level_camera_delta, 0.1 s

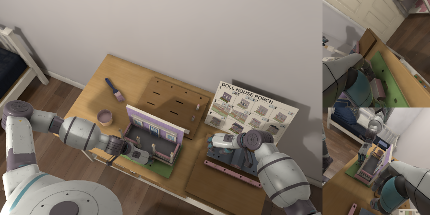R 266 1177 368, 0 100 0, -90 0 43, 19, tips 21 39 153, 33 78 155, 9 77 154. L -95 1401 402, 17 93 33, -91 2 41, 46, tips 21 -12 153, 21 -103 154, 9 -54 91. Base. Camera 1441, 0 89 45, 100 0 0

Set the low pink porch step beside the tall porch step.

R500500500500500500501t500499501i500500500 L500500500500500500501t500500500i500500500m500500501 B500500500
